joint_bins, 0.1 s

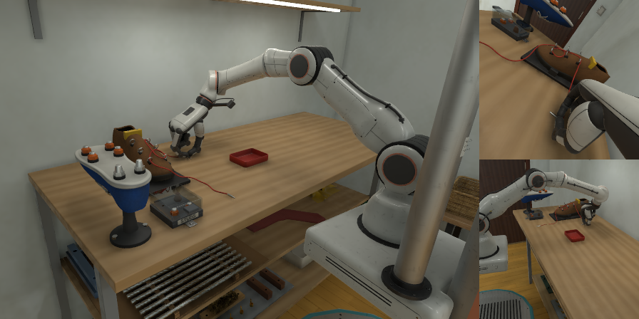R joints -7 53 57 15 84 -123, 735 223 -1, 1 0 -100, -4 100 0, 0, tips 24 59 154, 26 79 156, 10 64 92, -14 60 81, -31 59 74. Torso joints 390. Base. Camera -268 726 445, 75 -55 -37, -58 -82 4

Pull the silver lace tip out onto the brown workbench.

128 127 129 128 128 128 0 128 128 128 128 128 128 128 128 128 128 128 128 128 128 128 128 128 128 128
